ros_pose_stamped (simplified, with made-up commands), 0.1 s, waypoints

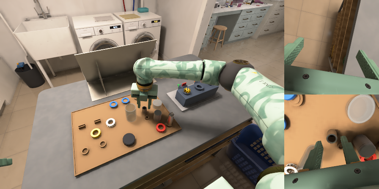R 523 -215 60, 0 1 -100, -52 -85 0, 38. L 476 363 80, 42 0 -91, 0 -100 0, 110. Base. Head -25 44. Camera 161 -35 526, 65 -30 -70, -42 -91 0
right_pose: {position: {x: 0.5229, y: -0.2151, z: 0.0600}, orientation: {x: -0.963, y: 0.270, z: 0.002, w: 0.002}}
right_gripper: {position: 0.0381}
left_pose: {position: {x: 0.4757, y: 0.3629, z: 0.0798}, orientation: {x: -0.976, y: 0.000, z: -0.217, w: 0.000}}
left_gripper: {position: 0.1100}
base: {forward: 0.0000, left: 0.0000, turn_left: 0.000}
head: {pan: -0.437, tilt: 0.769}

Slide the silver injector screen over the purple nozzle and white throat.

right_pose: {position: {x: 0.5233, y: -0.2157, z: 0.0595}, orientation: {x: -0.962, y: 0.274, z: 0.001, w: 0.001}}
left_pose: {position: {x: 0.4764, y: 0.3634, z: 0.0801}, orientation: {x: -0.978, y: 0.000, z: -0.211, w: -0.002}}
base: {forward: 0.0000, left: 0.0002, turn_left: 0.000}
head: {pan: -0.434, tilt: 0.772}
